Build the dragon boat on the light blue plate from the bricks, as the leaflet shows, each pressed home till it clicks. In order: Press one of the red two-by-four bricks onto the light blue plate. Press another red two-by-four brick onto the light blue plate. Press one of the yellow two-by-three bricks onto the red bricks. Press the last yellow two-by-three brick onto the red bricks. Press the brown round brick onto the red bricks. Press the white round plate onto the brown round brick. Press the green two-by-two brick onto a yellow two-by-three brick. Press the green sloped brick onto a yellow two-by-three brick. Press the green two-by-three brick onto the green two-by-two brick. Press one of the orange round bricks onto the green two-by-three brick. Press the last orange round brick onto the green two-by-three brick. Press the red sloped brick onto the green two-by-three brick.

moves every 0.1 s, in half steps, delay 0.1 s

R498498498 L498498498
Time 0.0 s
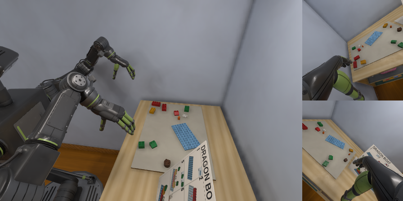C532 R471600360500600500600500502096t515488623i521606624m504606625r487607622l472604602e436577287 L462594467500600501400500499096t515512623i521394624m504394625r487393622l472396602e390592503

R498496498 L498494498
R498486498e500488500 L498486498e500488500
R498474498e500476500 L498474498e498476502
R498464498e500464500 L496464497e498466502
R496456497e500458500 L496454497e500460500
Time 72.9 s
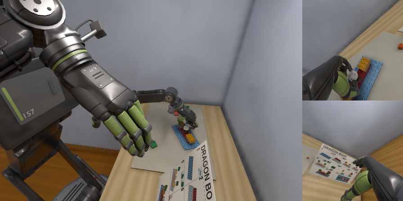C532 R489551306499600500591501459096t515488623i521606624m504606625r487607622l472604602e426529255 L554645407500600500403500525017t517477607i518436608m506455562r490457556l478458551e462613441

L498504502500492500500
L496506501500492500500
L498504500
L498504500
L498504500
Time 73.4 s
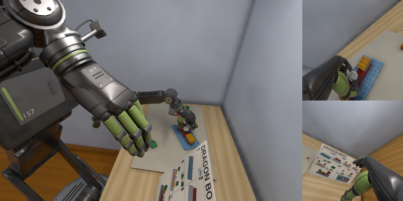C532 R489551306499600500591501459096t515488623i521606624m504606625r487607622l472604602e426529255 L554647407500600500402500521017t517477607i518436608m506455562r490457556l478458551e461614440

L496504499
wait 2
Lt499499500i500503499
L498498500t500500501i500501500
L498496500t500502500i500498500
L498494500t500505500i500496500
L498486500t499505500i500496500
L496480499t499502500i499494500m500501502r500501501l500501501
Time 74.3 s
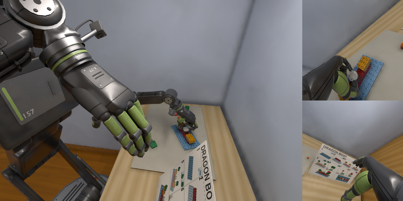C532 R489551306499600500591501459096t515488623i521606624m504606625r487607622l472604602e426529255 L554647407500600500402500521021t517480607i518433608m506455562r490457556l478458551e461614440

L494478501t500498500m500501505r500501502l500501504
L492480501m500500506r500502506l500501503
Lm500500506r500501504l501501505
Lm500500506r500501507l501501504
Lm500501505r500501505l501501504
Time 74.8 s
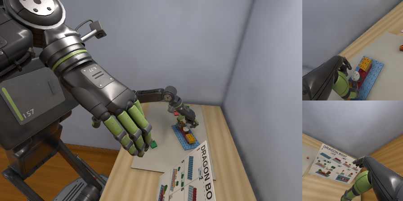C532 R489551306499600500591501459096t515488623i521606624m504606625r487607622l472604602e426529255 L553643407500600500402500521024t516480607i517427608m506455569r490459561l478460555e461613441

Lr500501503
Lt501494500i501505500r500500502
Lm500500501r500500501
L496498499i500505500
L496500499t500498499i500505500
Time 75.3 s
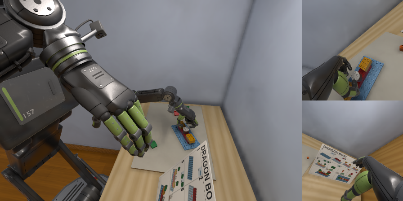C532 R489551306499600500591501459096t515488623i521606624m504606625r487607622l472604602e426529255 L553643407500600500402500521017t517476607i517431608m506456574r490460566l479461559e461613441

L498500500i501505500
L498500500t500498500i501505500
L498500498t500497500i500505500
Lt500496500i500505500
L498500500t500496500i500505500
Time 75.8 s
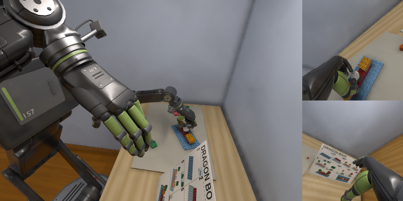C532 R489551306499600500591501459096t515488623i521606624m504606625r487607622l472604602e426529255 L553644407500600500402500521010t517472607i518438608m506456574r490460566l479461559e461614441

L498504500t500496500
L496508499t500497500
L496514501t500497500
L494524501t500497500
L492530503
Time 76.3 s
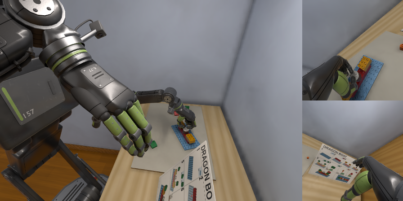C532 R489551306499600500591500459096t515488623i521606624m504606625r487607622l472604602e426529255 L553645407501600500402501521001t517466606i518443608m506456574r490460566l479461559e460614441

L492532503t501496498i501505498m500500499r500500499l500500499
Lt502491495i502510495m500500497r500500497l501500497
Lt502488494i503513494
L492526501i501508498m500500497r500500497l501499497
Lt501493499i501507499m500500497r500500497
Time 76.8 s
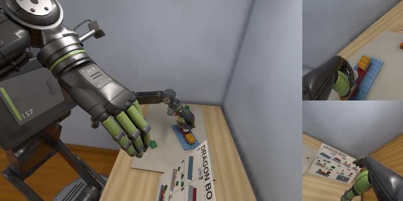C532 R489551306500600500591500459096t515488623i521606624m504606625r487607622l472604602e426529255 L553647408502600499402502521000t518460602i520448603m506456572r490460564l479461557e460614441

L494522501t501494499i501506499l500500498
L496512499t501498501i500501501m500501500r500499500l501500500
L496502499t500505503i498493503m500500503r500500502l500500502
L496498497t500511504i498486504m500500505r500500504l500500503
L496492499t500512504i498485504r500500504l500500503
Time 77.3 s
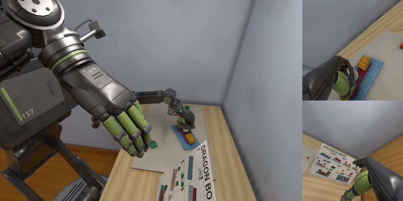C532 R489552306499600500591501459096t515488623i521606624m504606625r487607622l472604602e426529255 L553647407500600500402500521000t518460603i520448604m506457570r490460562l479460556e460614441

L498478500t500511504i497486504r500500502l500500502
L498466500t500508502i498491502r500500501l500500502
L498454500t500502500i499498500
L496456499t500499499i500502499
L498472500t500497499i500504499
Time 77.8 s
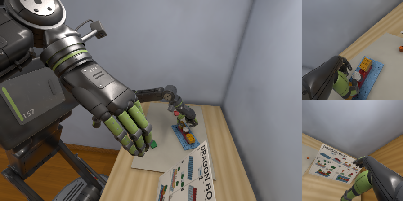C532 R489551306499600500591501459096t515488623i521606624m504606625r487607622l472604602e426529255 L553641407500600500402500521016t518474607i517430608m506457574r490460566l479461559e462613442

hold
hold
hold
Lt500501501i500499503m500500501
Lt500507509i499491511m499499509
Lt502521517i499478517m498486535
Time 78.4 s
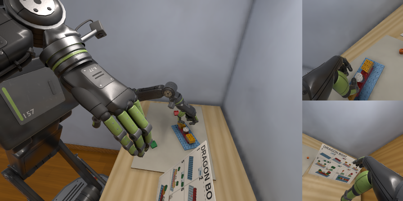C532 R489551306499600500591501459096t515488623i521606624m504606625r487607622l472604602e426529255 L553638407500600500402500521012t518472607i517433610m506457575r490460566l479460560e463612442

Lt501532515i503467512m499463546
Lt498530507i505475505m499443537
Li506488500m501459516
Lt497508498i504495499m502475501
Lt498504499m502489499
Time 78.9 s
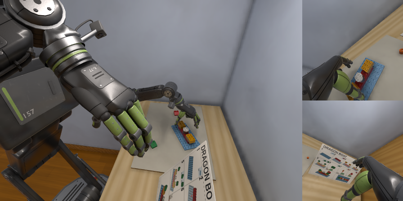C532 R489551306499600500591501459096t515488623i521606624m504606625r487607622l472604602e426529255 L553638407500600500402500521094t516510624i522398625m505403626r490460566l479460560e463612442

hold
Li501497499m500497500
hold
Lt500497501i501501500m500501500
L488488496500502500500t500483502i500512501m500512500
L475476492500506500500i500511500
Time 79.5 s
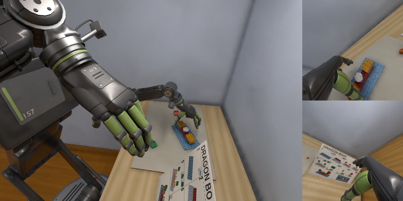C532 R489551306499600500591501459096t515488623i521606624m504606625r487607622l472604602e426529255 L552637407500600500402500521096t515511623i524399626m506395625r490460566l479460560e463612442

L450478485500520500500t500488500i500508499m500511500
L417494476500540500500t500491499i500508499m500512500
L393508468500558500500t500489500i500511500m500512500
L388514465500568500500t500489500i500512500m500512500
L386518465500574500500t500496500i500505500m500505500
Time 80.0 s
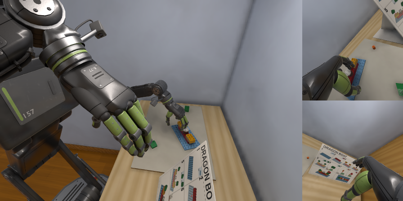C532 R489551306499600500591501459096t515488623i521606624m504606625r487607622l472604602e426529255 L533636402500600500415500552056t515488625i524417626m506416625r490460566l479460560e454613450

L384520465500580500500t500498500i500505500m500505500
L390518466498578502500t500501500i500501500m500501500
L394516466498572502500t500492499i500505499m500505499r500500499l500500499
L403516470500560500500t500499500i500501500m500501500r500500501l500501500
L417514474500548500500t501490499i500506500m500506499r500500499l500500499
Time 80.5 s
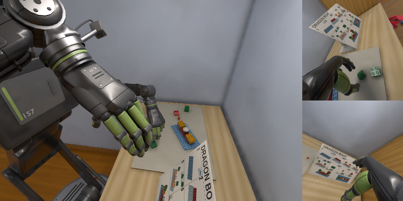C532 R489551306499600500591501459096t515488623i521606624m504606625r487607622l472604602e426529255 L504641393501600501468500595043t515482624i524424625m506424625r490460565l479461559e444609462

L434512478500536502500t500502500i500499500m500500501r500500501l500500501
L450512485500524502500t500502500m500499500
L465510489500514502500i500497500
L477508493498508500500
L488506496498504500500
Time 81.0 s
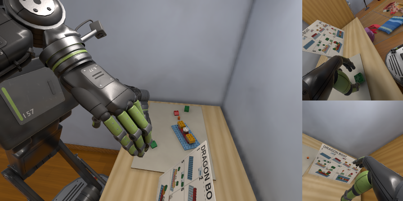C532 R489551306499600500591501459096t515488623i521606624m504606625r487607622l472604602e426529255 L490645388500600500493500600043t515482624i524424625m506424625r490460566l478461560e440608465

L494504499500502500500
L498502500
hold
hold
L498500500
L502510500
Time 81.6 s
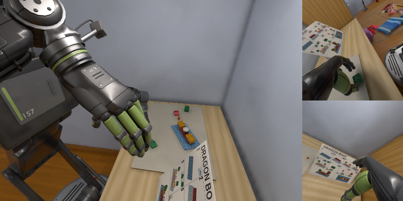C532 R489551306499600500591501459096t515488623i521606624m504606625r487607622l472604602e426529255 L490646388500600500494500600044t515482624i524424625m506424625r490460566l478461560e440608465

L508520503500502502500
L506528503
L502530500
L498524500
L498516500500500498500
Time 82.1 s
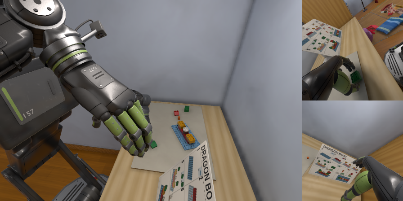C532 R489551306499600500591501459096t515488623i521606624m504606625r487607622l472604602e426529255 L491652388499600500495500600044t515482624i524424625m506424625r490460566l478461560e439609464

L498508500
L498502500
hold
hold
Lt500495500i500505500m500505500
hold
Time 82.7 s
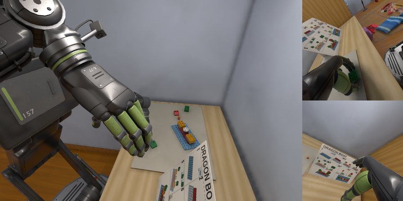C532 R489551306499600500591501459096t515488623i521606624m504606625r487607622l472604602e426529255 L491655388500600500495500600044t515482624i524424625m506424625r490460566l478461560e439609463

Lt500495500i500505500m500505500
Lt500496500i500505500m500505500
Lt500496500i500505500m500505500
Li500505500m500505500
Lt500499500i500501500m500501500
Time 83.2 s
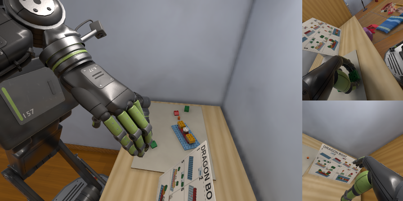C532 R489551306499600500591501459096t515488623i521606624m504606625r487607622l472604602e426529255 L491655388500600500495500600029t515476625i524432626m506432626r490460566l478461560e439609463

Lt501488497i499505499m500505498r500500498l501500498
Lt502476493i499510497m499510496r500500497
Lt503469489i498515495m499514494l501500497
L498484500r500500497
L498460500t503470489i498516495m500515494r500500497l500500497
L517438511500488500500r500500497e511490508
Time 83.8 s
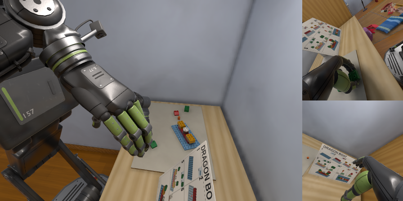C532 R489551306499600500591501459096t515488623i521606624m504606625r487607622l472604602e426529255 L491654389500600500495500600026t515474624i523433625m506433625r490460563l479461557e439609464

L545430527500468500500r500500497l500500498
L569442540500446500500r500500497l500499498
L586466549500426500500
L590486551500416502500r499499498l500499498e493520481
L586492551502412500500e497530467
